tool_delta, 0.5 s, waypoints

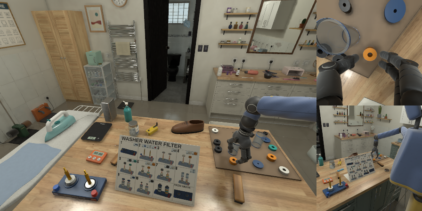R 474 721 609, 0 100 0, 29 0 -96, 55, tips 0 -40 177, 15 38 178, -15 38 178. Base. Camera 795, 0 51 86, 100 1 0

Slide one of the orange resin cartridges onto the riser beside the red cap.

R498500500500500500499t500500500i500500500m500500500 B500500500
